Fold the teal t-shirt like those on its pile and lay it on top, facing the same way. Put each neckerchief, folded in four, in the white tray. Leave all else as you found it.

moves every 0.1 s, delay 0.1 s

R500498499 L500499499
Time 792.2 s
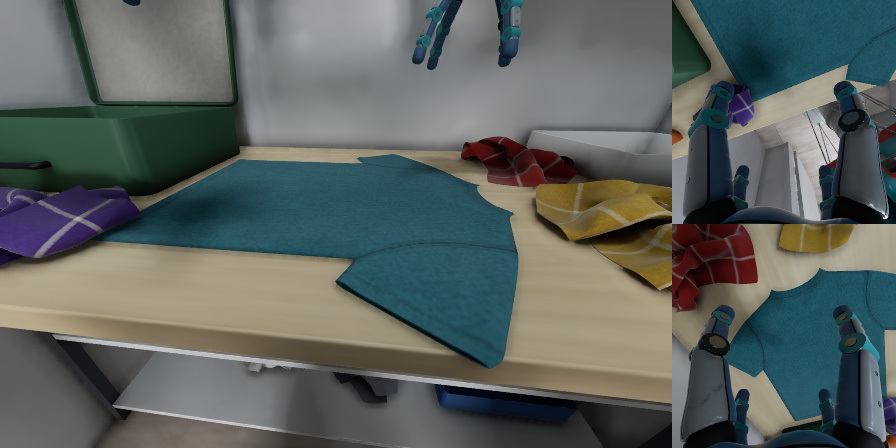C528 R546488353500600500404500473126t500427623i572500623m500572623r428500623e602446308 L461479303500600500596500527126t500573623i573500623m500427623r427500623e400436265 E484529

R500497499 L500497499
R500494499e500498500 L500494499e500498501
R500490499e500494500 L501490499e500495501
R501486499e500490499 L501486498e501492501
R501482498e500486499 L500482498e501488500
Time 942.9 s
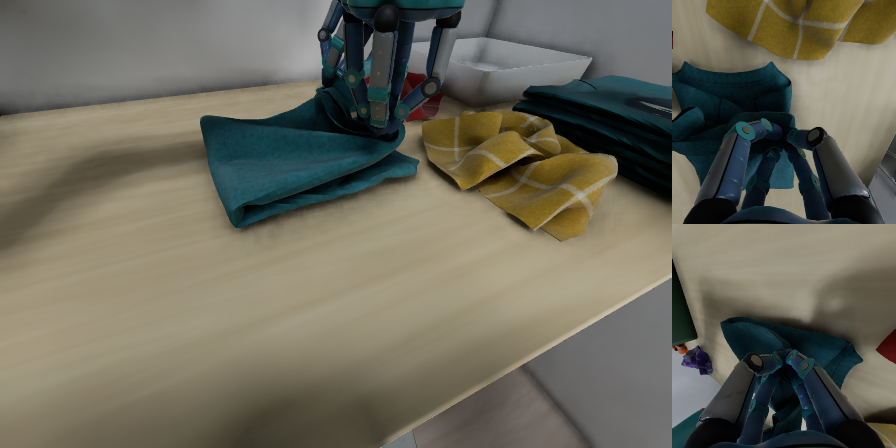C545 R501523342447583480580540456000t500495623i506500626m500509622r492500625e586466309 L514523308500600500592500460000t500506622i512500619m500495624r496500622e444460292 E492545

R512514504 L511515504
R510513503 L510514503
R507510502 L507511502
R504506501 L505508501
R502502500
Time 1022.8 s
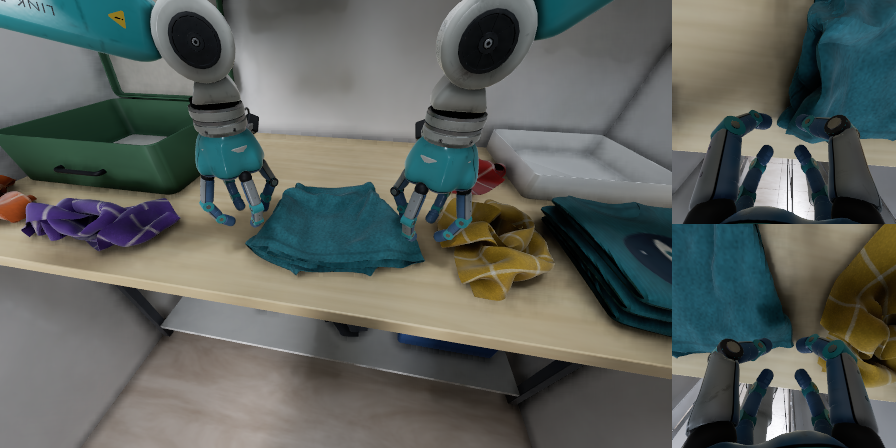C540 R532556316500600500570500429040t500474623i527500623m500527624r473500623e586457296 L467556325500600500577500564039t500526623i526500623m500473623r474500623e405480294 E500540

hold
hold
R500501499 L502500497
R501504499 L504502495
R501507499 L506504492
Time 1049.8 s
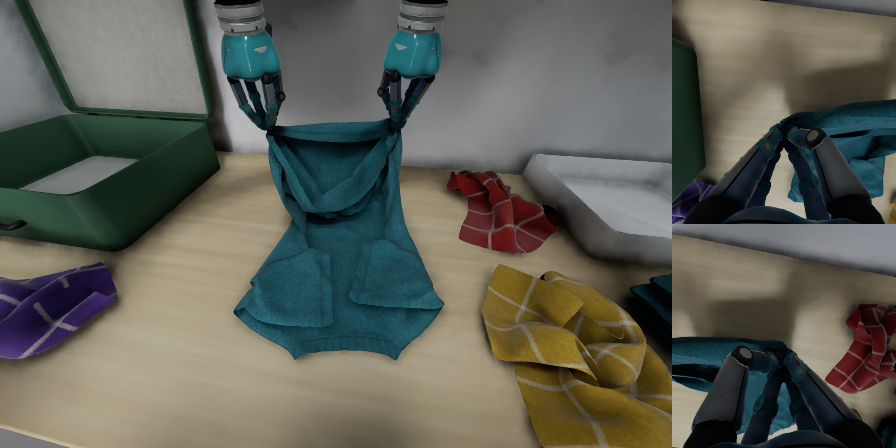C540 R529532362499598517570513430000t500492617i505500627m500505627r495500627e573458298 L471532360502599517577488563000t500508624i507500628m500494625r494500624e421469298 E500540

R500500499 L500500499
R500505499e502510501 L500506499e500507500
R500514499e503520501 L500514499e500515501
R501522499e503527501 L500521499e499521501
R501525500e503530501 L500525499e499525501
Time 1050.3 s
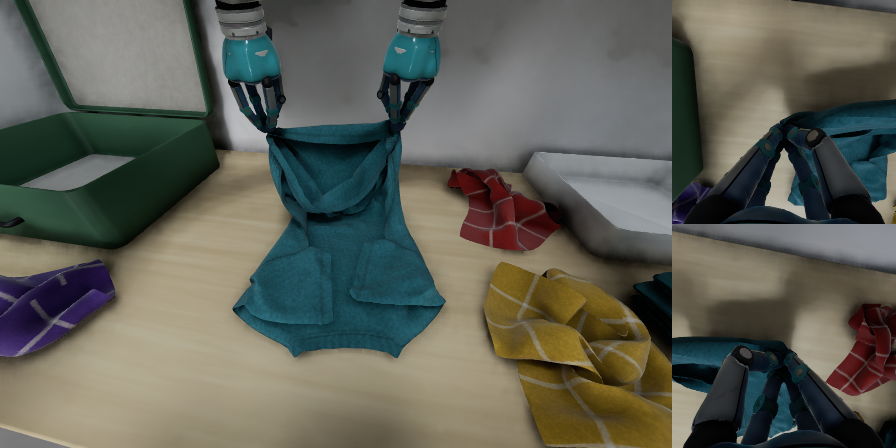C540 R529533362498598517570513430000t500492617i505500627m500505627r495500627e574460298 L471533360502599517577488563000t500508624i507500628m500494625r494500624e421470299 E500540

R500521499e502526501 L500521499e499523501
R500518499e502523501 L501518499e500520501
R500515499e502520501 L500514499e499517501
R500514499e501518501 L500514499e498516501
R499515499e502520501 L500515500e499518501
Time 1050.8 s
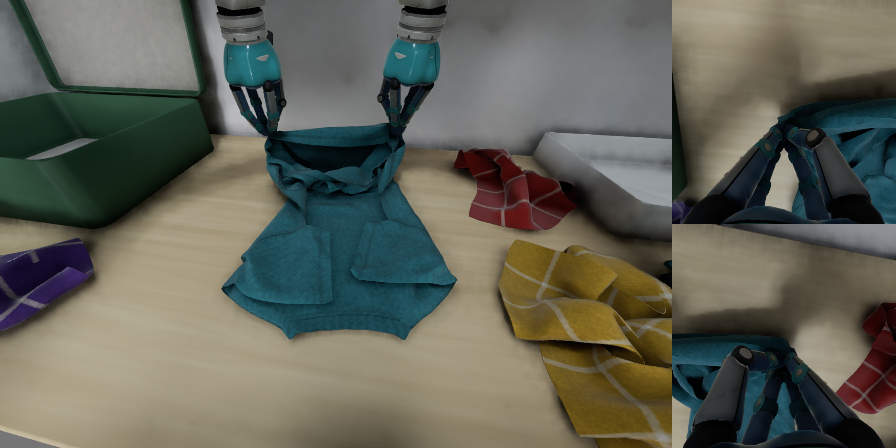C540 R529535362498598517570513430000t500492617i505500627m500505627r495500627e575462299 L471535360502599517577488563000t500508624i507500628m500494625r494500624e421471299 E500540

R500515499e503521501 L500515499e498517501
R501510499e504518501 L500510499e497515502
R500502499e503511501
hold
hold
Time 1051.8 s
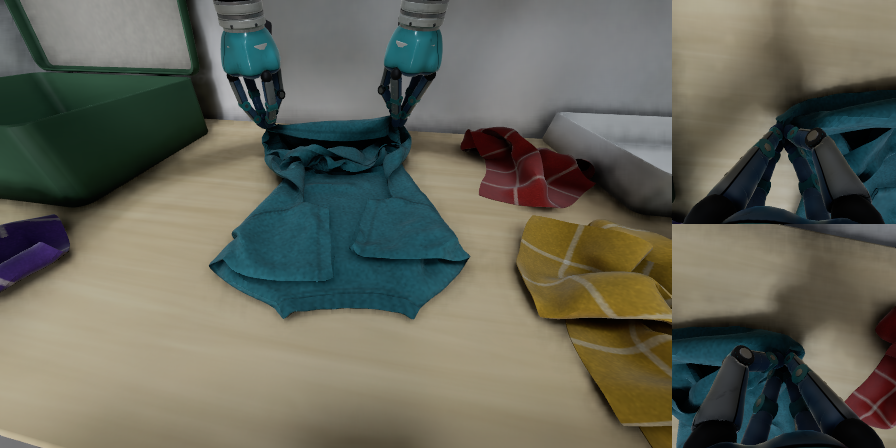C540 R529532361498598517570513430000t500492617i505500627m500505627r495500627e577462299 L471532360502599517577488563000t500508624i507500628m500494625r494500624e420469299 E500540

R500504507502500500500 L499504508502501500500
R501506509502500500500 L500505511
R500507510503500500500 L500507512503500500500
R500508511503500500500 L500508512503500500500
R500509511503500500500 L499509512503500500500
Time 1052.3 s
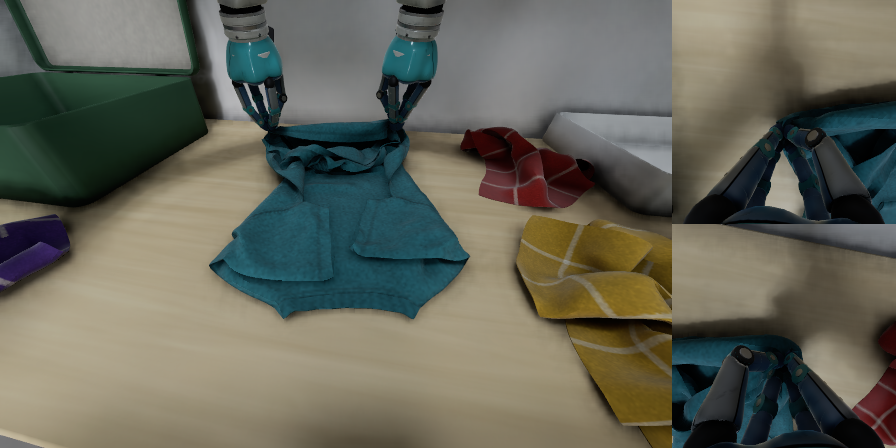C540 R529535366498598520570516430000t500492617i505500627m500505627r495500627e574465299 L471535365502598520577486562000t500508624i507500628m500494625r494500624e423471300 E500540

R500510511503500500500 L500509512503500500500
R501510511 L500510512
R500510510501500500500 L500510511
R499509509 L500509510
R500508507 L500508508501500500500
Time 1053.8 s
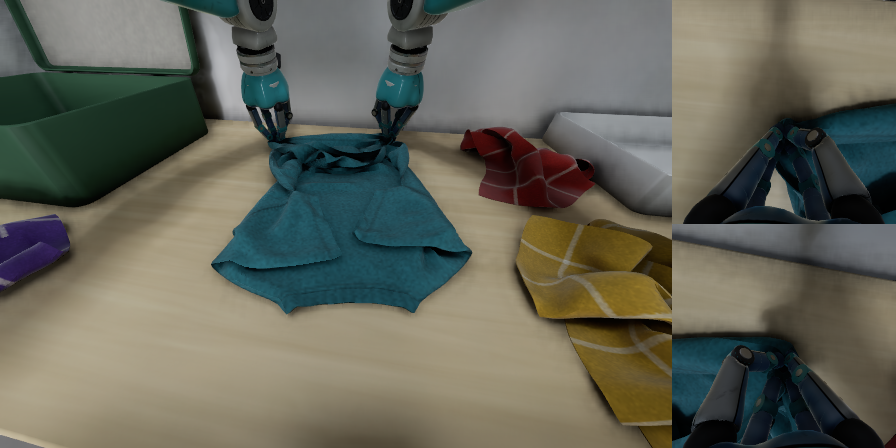C540 R529545375498597524570518431000t500492617i505500627m500505627r495500627e559476298 L471544375502597524577483562000t500508624i507500628m500494625r494500624e437478299 E500540

Rt500486506i514500496m500511495r488500495 Lt500513499i517500497m500485498r485500499
Rt500485507i520500496m500516497r480500496 Lt500515501i518500496m500483499r483500501
Ri517500499m500514499r483500499 Lt500512501i516500497m500484500r485500502
Rt500498501i508500500r490500500 Lt500504500i506500499m500493501r494500501
Rr497500501 Lm500499501r499500501
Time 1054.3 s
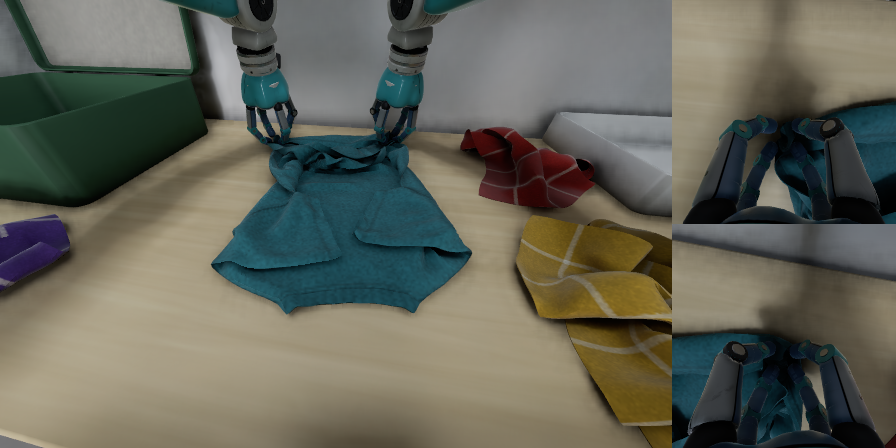C540 R529545375498597524570518431027t500477624i520500623m500517623r481500622e559476298 L471545375502597524577483562030t500522623i521500623m500479622r479500622e437478299 E500540

Lt500498500i499500501
Rr501500500
Rr501500500
hold
hold
R500494500 L499494501
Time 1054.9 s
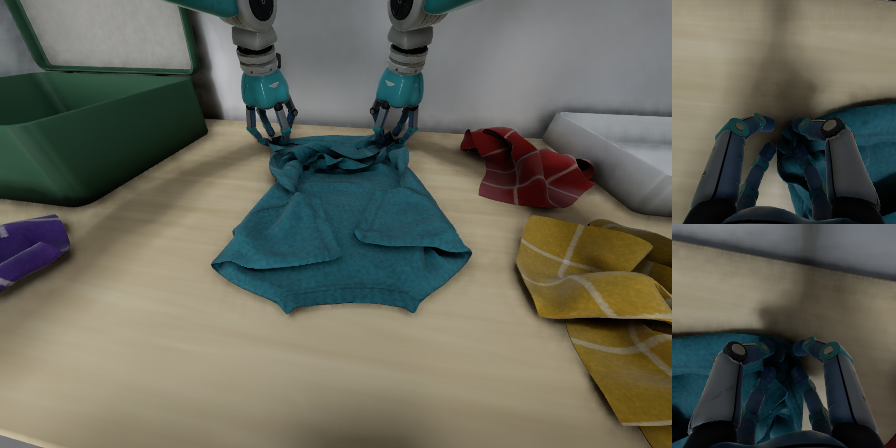C540 R529545375498597524570518431030t500478623i522500623m500522623r478500623e559476298 L471545375502597524577483562030t500521623i522500623m500478623r478500623e437478299 E500540

R501488501t500496500i504500500m500504500r496500500 L499488503t500504500i504500500m500496500r496500500
R501482501 L500483503
R502479501499500500500 L499479502499500500500m500497500
R502477499497500500500 L498476499497500500500
R501475495495500500500 L500475497495500500500
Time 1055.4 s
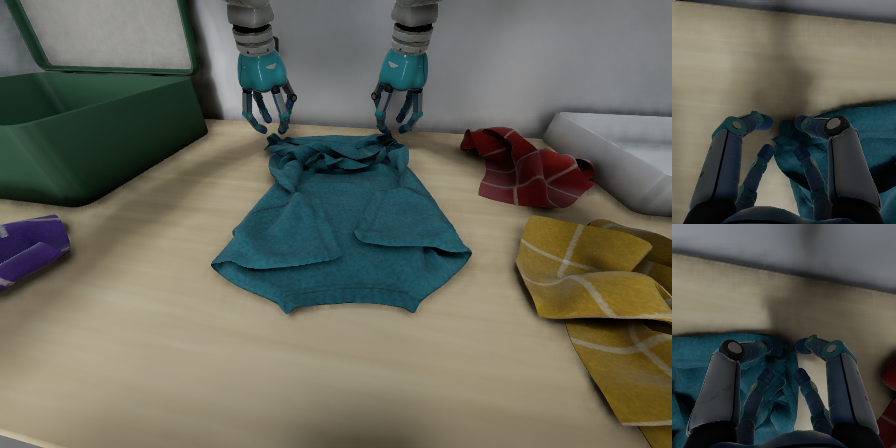C540 R530537376498597523570517431037t500474623i526500623m500525623r475500623e560473299 L471537377502597523577484562037t500525623i525500623m500475623r475500623e439475299 E500540

R501474492494500500500 L499475494495500500500
R502475490494500499500 L500475490494500501500
R501476487494500499500 L498476487494500501500
R501477484494500499500 L499476484494500500500
R502477481494500500500 L498477481494500500500
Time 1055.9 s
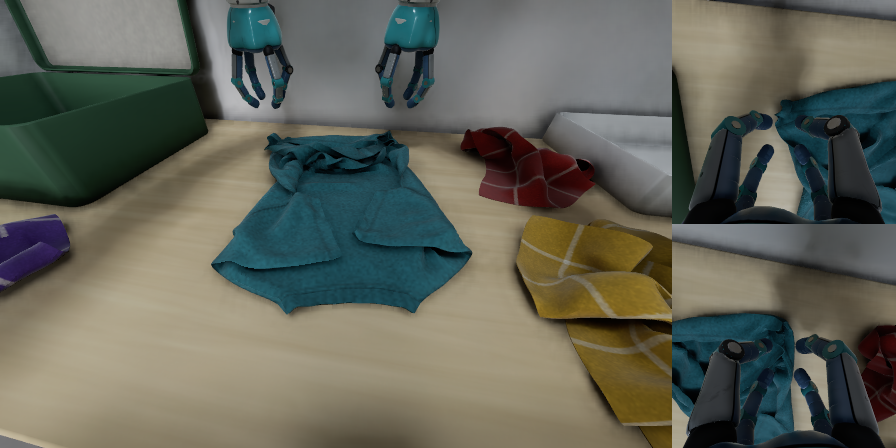C540 R531524371499599512570509429038t500474623i526500623m500525623r474500623e560465299 L470524372501599512577491563037t500525623i526500623m500474623r474500623e440468300 E500540

R500478478494500500500 L499479478494500501500
R501480477494500500500 L499480476494500501500
R501483477495500499500 L499483476495500500500
R500487480496500499500 L499487480496500500500
R500491485497500500500 L500491485497500500500
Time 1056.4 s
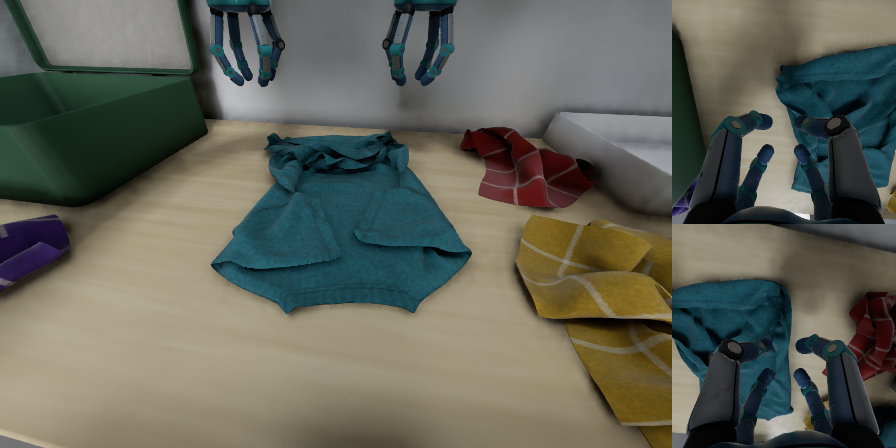C540 R531515360500600502570501429038t500474623i526500623m500525623r474500623e571457299 L469515360500600503577498563037t500525623i526500623m500474623r474500623e428462300 E500540

R501495492 L500495492498500500500
L500497497
hold
hold
R502499491500498500500t500498500i502500500m500502500r498500500 L501499490500501500500t500502500i502500500m500498500r498500500
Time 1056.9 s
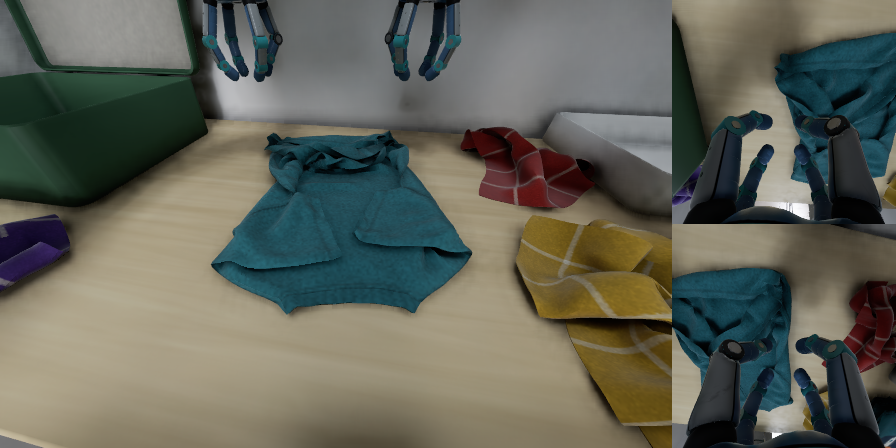C540 R531513357500600500570500429038t500474623i526500623m500525623r474500623e574455299 L469513357500600500577500563037t500525623i526500623m500474623r474500623e425460300 E500540

R503499482500496500500 L502499481500503500500
R506499474500495500500 L503500472500505500500
R507500467500493500500 L504500465500506500500
R508502463500492500500 L504501460500506500500
R507503461499491500500 L504503458500507500500
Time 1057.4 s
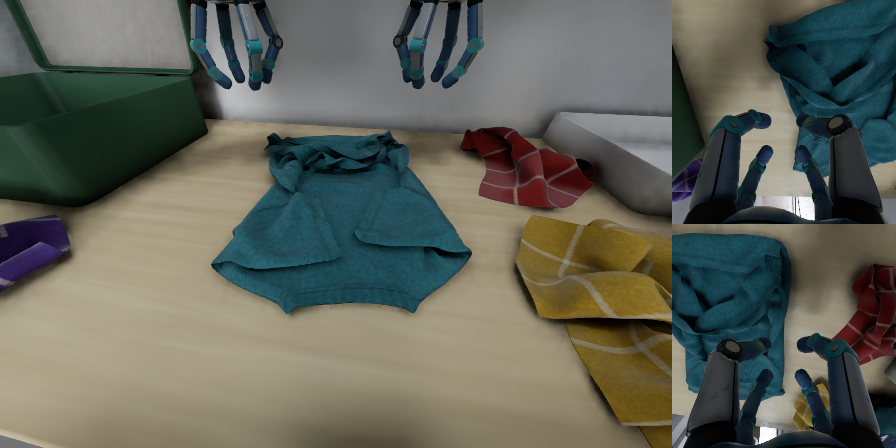C540 R533514345500600501577500436042t500472623i528500623m500527623r473500623e586452297 L471513344500600501582500557041t500527623i528500623m500473623r472500623e416460299 E500540

R506505462499490500500 L504505459499508500500
R506506463500490500500 L504506460499508500500
R505506465500491500500 L503506462500508500500
R504507467499491500500 L502507464500508500500
R503509469499490500500 L502508466499508500500
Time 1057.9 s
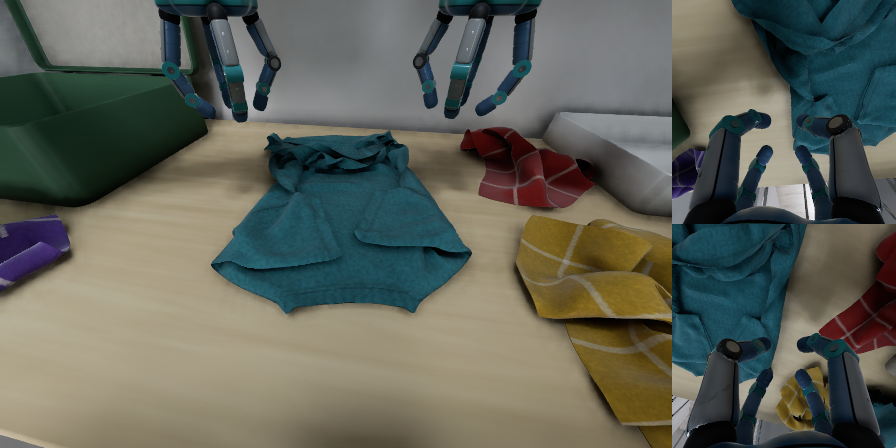C540 R536517325500600500587500451042t500472623i528500623m500527623r473500623e599450292 L473517322500600501590500544041t500527623i528500623m500473623r472500623e405461296 E500540

R502510470500490500500 L502509467499508500500
R501509472500491500500e506500497 L502510469500507500500
R499510473499491500500e505501498 L501510471500507500500
R498510475500490500500e504504499 L500510472499508500500
R498511478500489500500e502504500 L499511474499509500500
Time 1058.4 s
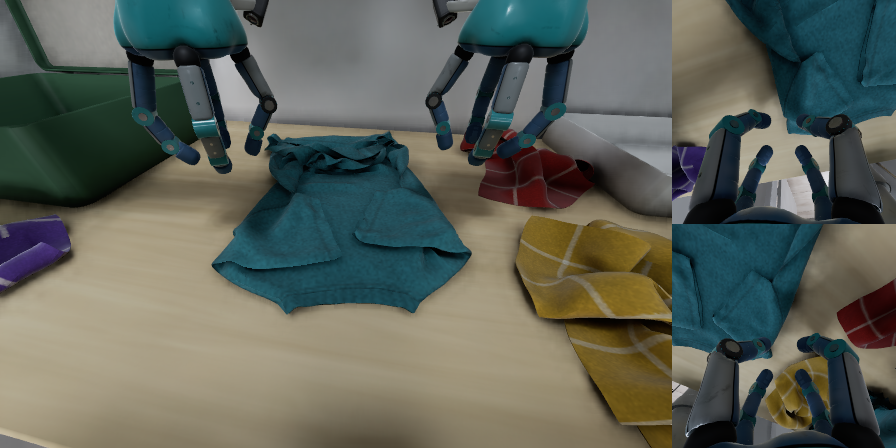C540 R537524309500600500595500468042t500472623i528500623m500527623r473500623e604451290 L473523305500600500595500531041t500527623i528500623m500473623r472500623e402464295 E500540

R497513480500488500500 L499513477500511500500
R496515481500487500500 L499515479500514500500
R496516483500487500500 L500517481500514500500
R496516486500488500500 L500517484500513500500
R496513490500490500500 L499514489500510500500
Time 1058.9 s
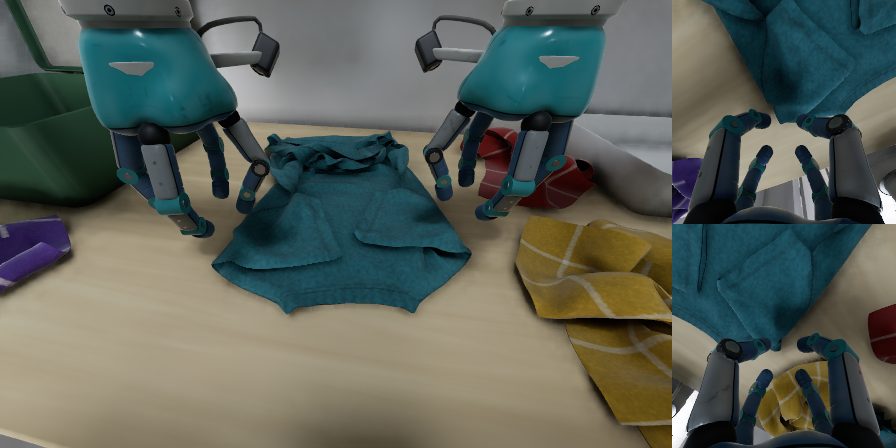C540 R535532299500600500600500491042t500472623i528500623m500527623r473500623e604455291 L473532294500600500600500508041t500527623i528500623m500473623r472500623e401469294 E500540

R497508494500493500500 L499509493500507500500
R499503496 L500504496
R500500498
R500499499
hold
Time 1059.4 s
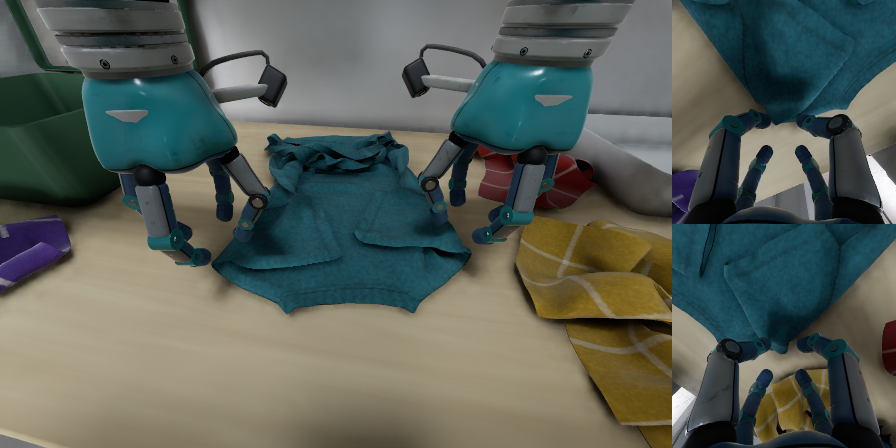C540 R534536297500600500600500499042t500472623i528500623m500527623r473500623e603458292 L472536291500600500600500499041t500527623i528500623m500473623r472500623e401472294 E500540

Rt500499500i501500500m500501500r499500500 Lt500502500i501500500m500499500r499500500
R500499499500503500500 L499499500500498500500
R499499499500506500500m500501500 L499500500500496500500
R499500499500509500500 L500502501500493500500
R499501499500512500500 L500503501500490500500
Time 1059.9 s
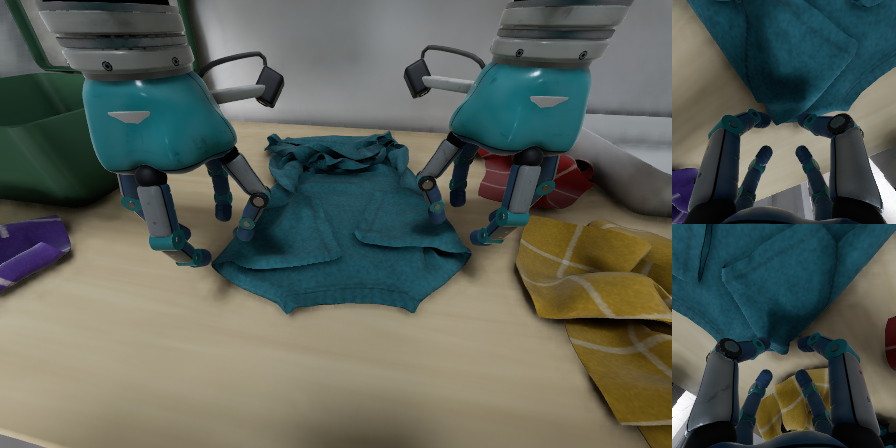C540 R534536297500600500600500493044t500471624i529500623m500528623r472500623e602458292 L472536292500600500600500503044t500529623i529500623m500472623r472500623e401472294 E500540

R499502499500514500500 L500504501500488500500
R498503499500516500500 L500505501500488500500
R498505499500517500500 L500506501500488500500
R499506498500516500500 L500506501501487500500
R499507498500516500500 L500507500501487500500
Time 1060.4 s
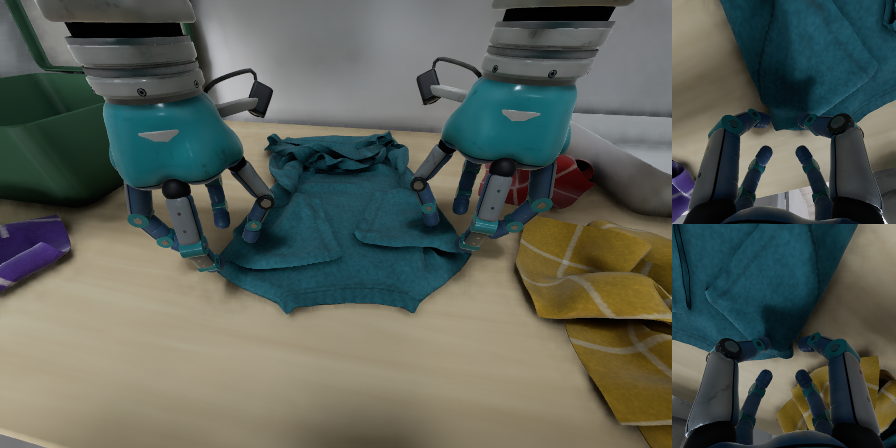C540 R533538297500600500594500465044t500471624i529500623m500528623r472500623e602461293 L472540293500600500597500526044t500529623i529500623m500472623r471500623e401475294 E500540

R499508499500516500500 L500508500500488500500
R500509499501514500500 L499508500500491500500
R500509499500511500500 L499509500500495500500
R500510499500506500500 L500509499
R500510499 L500508499
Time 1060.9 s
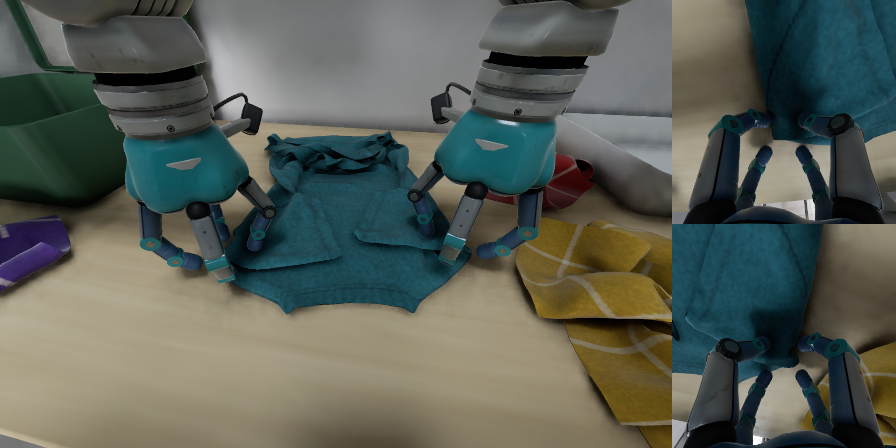C540 R533544296500600500582500443044t500471623i529500623m500528623r472500623e601465293 L472545293500600500591500541044t500529623i529500623m500472623r471500623e401479293 E500540

R500509499e498503501 L500506499
R500506500 L500504499
R500503499 L500504499t500501501
R501503499
hold
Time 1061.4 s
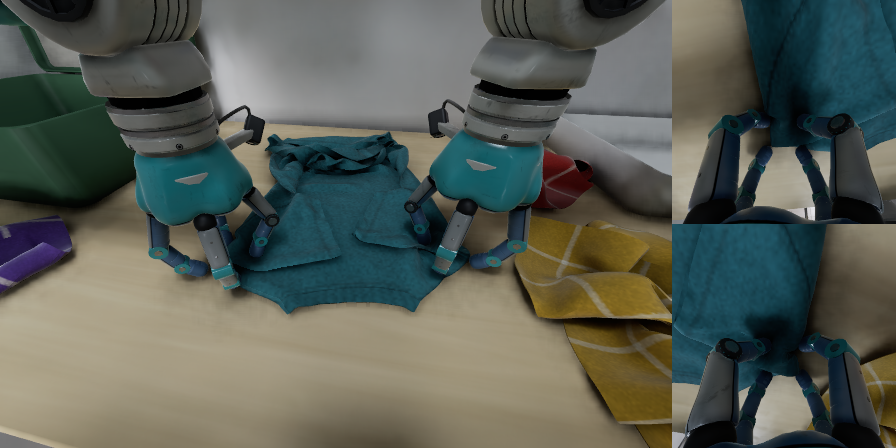C540 R532547297499600501582501442042t500473623i529500623m500528623r472500623e600467293 L472547294501600501591499541042t500527622i529500623m500472623r472500623e401481293 E500540

Rt500498501 Lt500502502r499500500
Rt500502501i496500500m500495500r504500500 Lt500499502i496500500m500504500r504500500
Rt500504501r505500500 Lt500498501i495500500m500505500r505500500
R501502499i495500500m500494500r505500500 Lt500497501i495500500m500505500
Rt500499500i495500500m500494500r505500500 Lt500501501i495500500m500505500r505500500
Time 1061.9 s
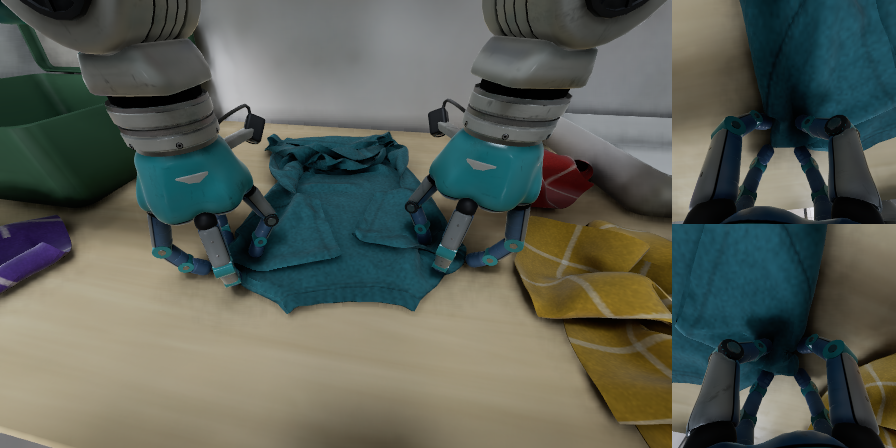C540 R532547297499600501582501442037t500475623i526500623m500525623r475500623e600467293 L473547294501600501591498541037t500526623i525500623m500475623r475500623e401481293 E500540

Rt500499500i495500500m500494500r505500500 Li495500500m500505500r505500500
Ri495500500m500494500r505500500 Li495500500m500505500r505500500
Ri495500500m500494499r506500499 Li495500500m500505500r505500500
Ri495500500m500494499r506500499 Li495500500m500506500r506500500
Ri495500500m500494500r505500500 Li495500500m500506500r506500500
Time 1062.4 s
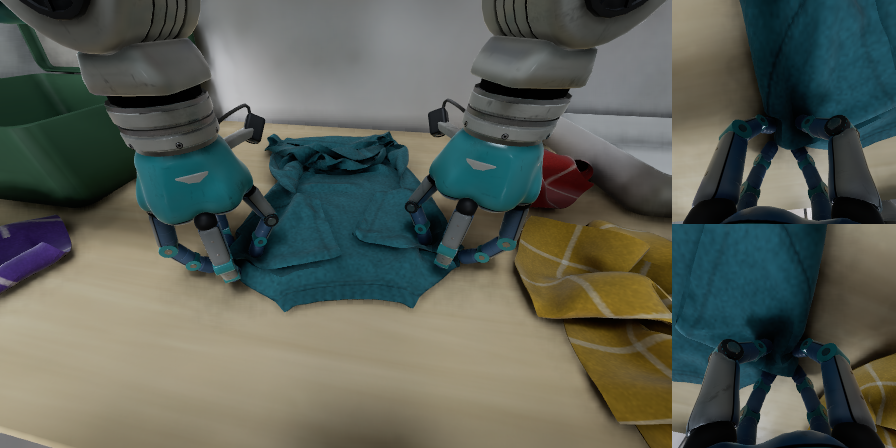C540 R532547297499600501582501442029t500474623i519500623m500517623r482500623e600467293 L473547294501600501591498541030t500526623i519500623m500482623r481500624e401481293 E500540

Ri495500500r505500500 Li494500500m500506500r506500500
Ri495500500m500495500r505500500 Li494500500m500506500r506500500
Ri494500500m500494500r506500500 Li494500499m500506499r507500499
Ri494500500m500494500r506500500 Li494500499m500506499r507500499
Ri494500499m500493499r506500499 Li494500499m500506499r507500499
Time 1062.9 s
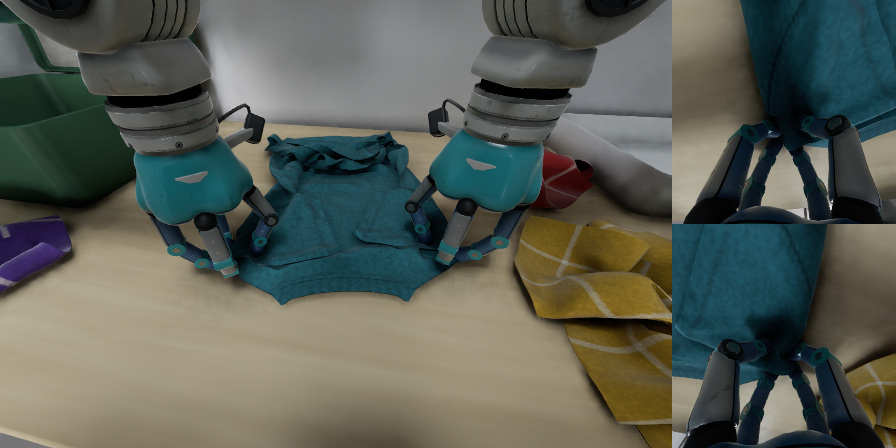C540 R532547297499600501582501442024t500474623i513500624m500511624r487500624e600467293 L473547294501600501591499541023t500526623i511500623m500490623r488500624e401481293 E500540

Ri493500499m500491499r507500499 Li495500500m500506500
Ri492500499m500490500r507500499 Li495500500m500506499r503500499
Ri491500498m500496497r507500499 Li494500499m500508501r502500499
Ri495500498r509500501 L499504499i492500501m500505500
Rm500497496r509500500 Li492500501m500502498
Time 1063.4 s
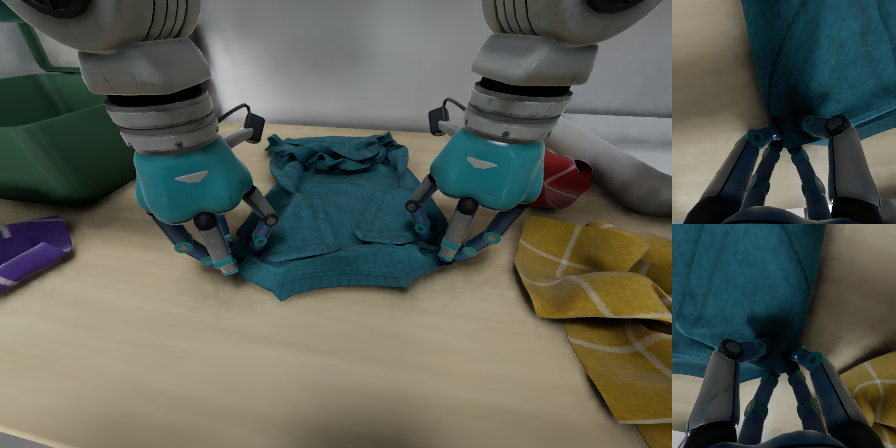C540 R532547297500600500582501442022t500474623i511500626m500509626r492500625e600467294 L472547294501600501591499541019t500527623i507500625m500494626r489500624e401480293 E500540

Rt500512496i478500488m500476489r518500488 Lt500498499i490500498m500505497r504500498
Rt500522490i464500473m500462476r529500472 Lt500487495i480500484m500524487r519500489
Rt500527484i456500459m500454462r536500458 Lt500477489i468500469m500539473r531500476
Rt500520487i455500458m500452460r536500460 Lt500474484i462500456m500546459r537500465
R501505501t500518489r535500463 Lt500482489i456500460m500547460r535500467
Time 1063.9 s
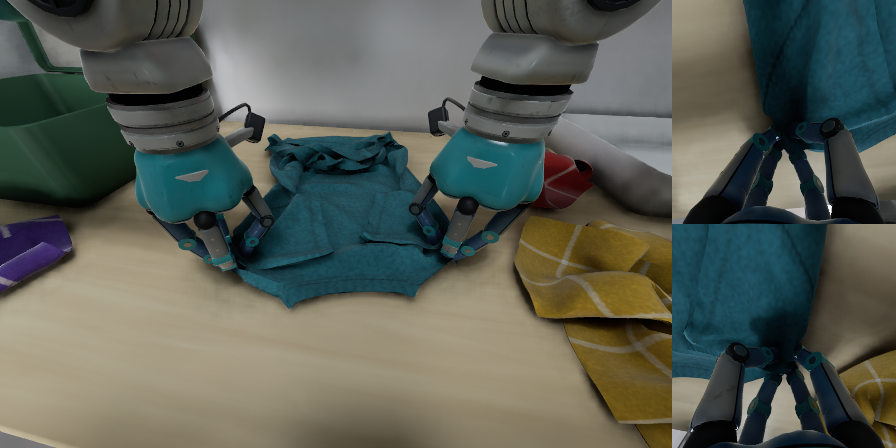C540 R532546297500600500582500442006t500486619i511500626m500505626r498500623e600467294 L472547294500600501591500541005t500514618i506500626m500496626r495500622e401480293 E500540

R501505501t500517489m500452457 Li455500461
R501505501i455500458m500452456 L502505499i455500460m500546459
Lt500484490i454500459m500546457
R501505501i454500458r536500463 Li454500458m500547456
L502505499r535500466
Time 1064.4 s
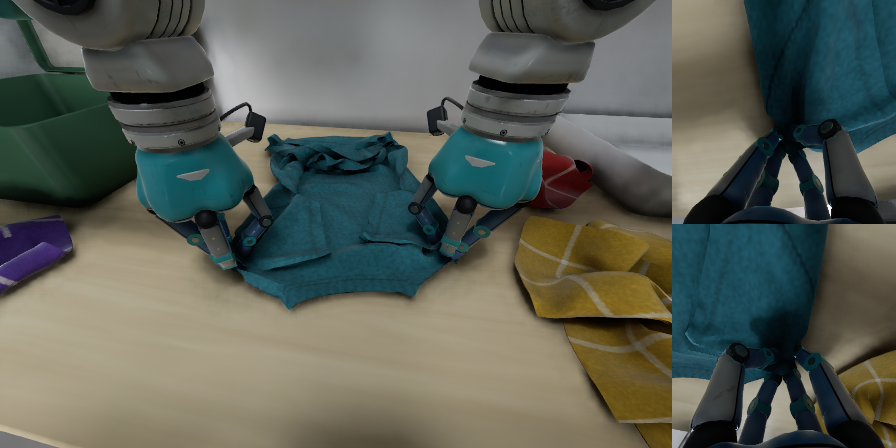C540 R532546297500600500582500442005t500486619i511500626m500505627r498500623e600466294 L472546294500600501591500541003t500513618i505500627m500496627r495500622e401480294 E500540

R500505501 Li453500457
Ri453500458m500452455r537500463
R500505502 L503506500
hold
Ri453500457
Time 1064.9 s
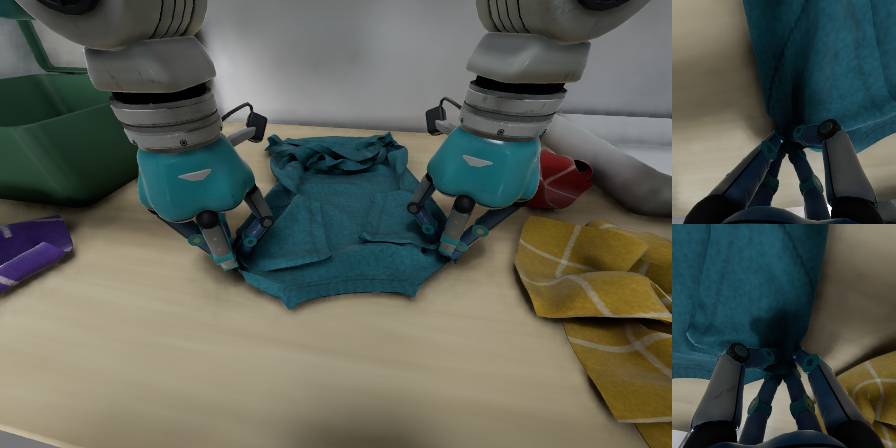C540 R532546297500600500582500442005t500486619i511500627m500505627r498500624e600467294 L473546294499600501591500541003t500512618i505500627m500496627r495500622e402480294 E500540

Rt500517489
R500505501
hold
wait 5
R500502501 L502502500
R500498501 L503498501
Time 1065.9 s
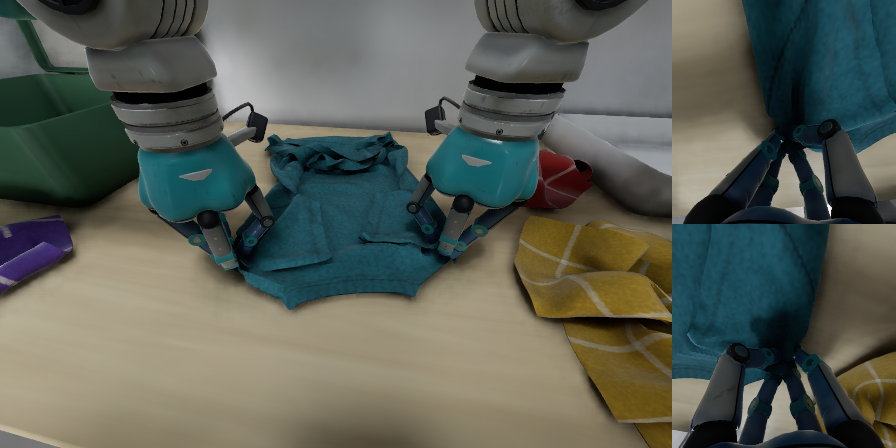C540 R532546297500600500582500442005t500486619i511500627m500505627r498500624e599467294 L473546294499600501591500541003t500512618i505500627m500496627r495500622e402480294 E500540

R500493501r538500463 L502492501
R500487501 L501486501
R499482500i452500457 L501482501
R499480500t500517489 L501480501
R500480501 L501480502
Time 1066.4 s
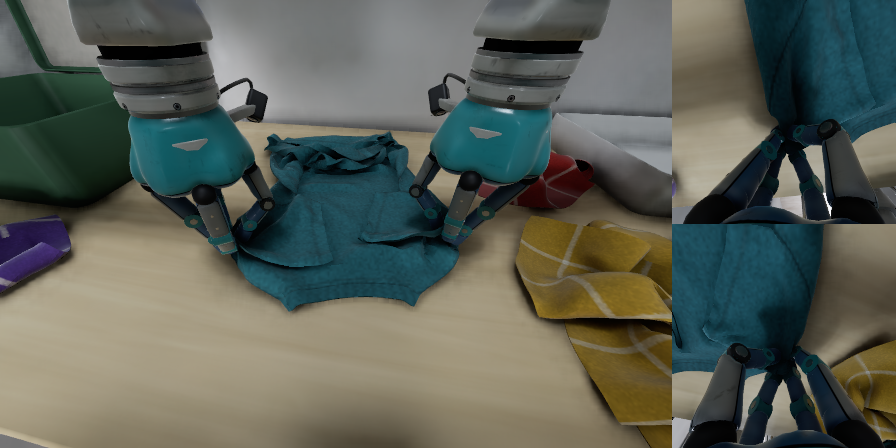C540 R531540297500600500582500442005t500487619i511500627m500505627r498500624e600463293 L474540294500600500591500541003t500512618i505500627m500496627r495500622e402477294 E500540

R500480502i451500457r539500462 L500481503
R500481501 L500480504
R500481501i451500456 L500481505
R500482502t500517489r540500462 L500482506
R501484502 L500484505
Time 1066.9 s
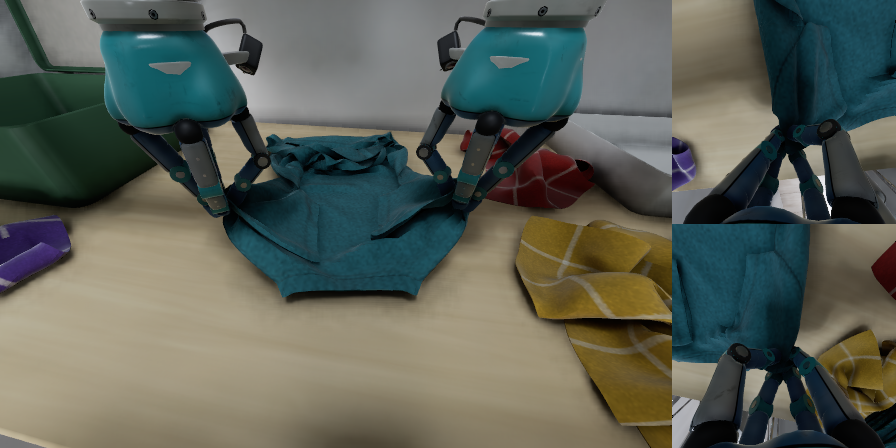C540 R532530299500600500582500442005t500487619i510500628m500505628r498500625e601457292 L474530297500600500591500541003t500512618i505500627m500496627r495500622e402471294 E500540

R501487502i450500455 L500488504
R500491501i449500455m500451454r541500461 L500491503
R500495500
hold
Ri448500454r542500460
